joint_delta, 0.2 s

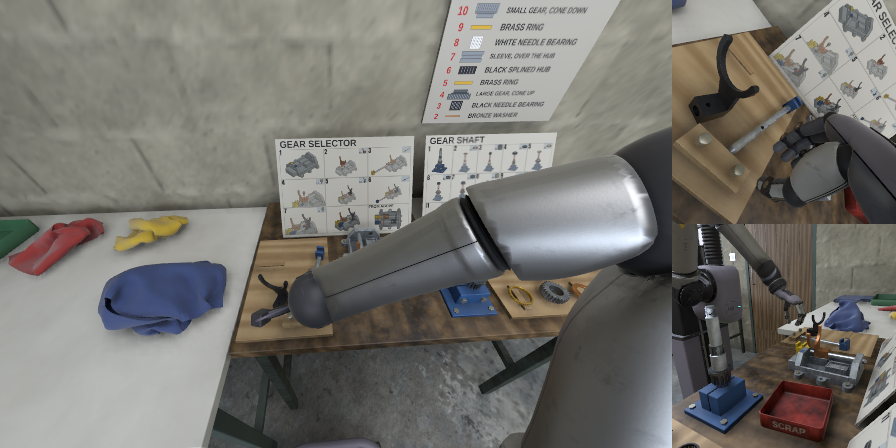R joints 152 15 50 134 -93 -51 113, 384 14 85, 1 -1 -100, 100 -4 1, 28, tips 12 19 105, 18 60 105, 3 60 105, -11 60 102. Torso joints 658. Base. Camera 134 -7 518, 75 -6 -66, -7 -100 0

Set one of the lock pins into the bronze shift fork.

R489509505515448547463499t500500500i500499500m500500500r500500500 B500500500
